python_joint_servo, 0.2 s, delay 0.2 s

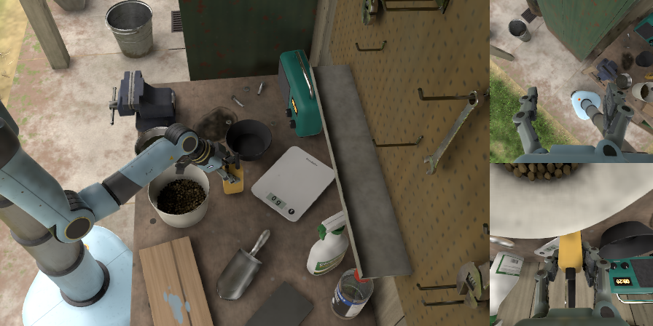R joints 3 10 90 -11 -66 38, 494 -379 87, 46 -32 -83, 56 83 -1, 34. L joints 23 116 134 -72 70 46, 352 368 582, 43 -1 -90, 7 -100 5, 104. Torso joints 699. Camera 28 -915 1202, 38 40 -83, 72 -69 -1
right.servo_j([0.057, 0.175, 1.578, -0.185, -1.150, 0.660])
right.gripper.move(0.034)
left.servo_j([0.402, 2.026, 2.344, -1.259, 1.214, 0.811])
left.gripper.move(0.104)
torso.move(0.699)

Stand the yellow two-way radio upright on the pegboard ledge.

right.servo_j([0.057, 0.186, 1.607, -0.170, -1.176, 0.656])
right.gripper.move(0.000)
left.servo_j([0.405, 2.023, 2.345, -1.260, 1.218, 0.812])
